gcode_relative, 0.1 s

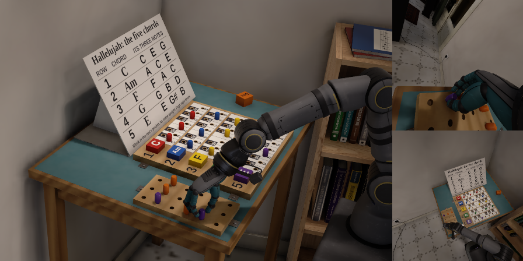R 440 291 43, 0 0 -100, 71 71 0, 17, tips 13 25 104, 20 55 105, 6 55 105. Base. Camera 45 1283 918, 34 -78 -52, -90 -43 7

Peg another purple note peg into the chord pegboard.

G91 G1 X0.5 Y0.1 Z-0.4 A0.0 B0.0 C0.0 S10.3
M100 (thumb) 0.0 1.3 0.0
M100 (index) 0.0 -1.2 0.0
M100 (middle) 0.0 -1.2 0.0
